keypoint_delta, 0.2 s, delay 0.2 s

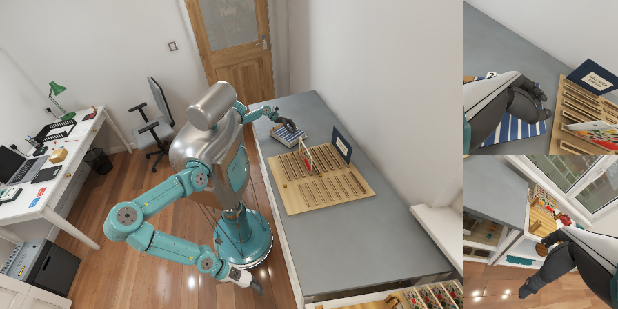R -136 913 266, 0 100 0, 93 0 -38, 96, tips 15 -12 123, 21 106 124, 4 106 125. L 208 969 1165, 34 47 -82, -74 -41 -54, 18, tips 15 -30 124, 21 -64 126, 4 -64 125. Base. Camera 1076, -14 68 72, 98 20 0

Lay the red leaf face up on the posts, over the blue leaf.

L521518451470493492486470474t500500500i500500500m500500500 B500500500
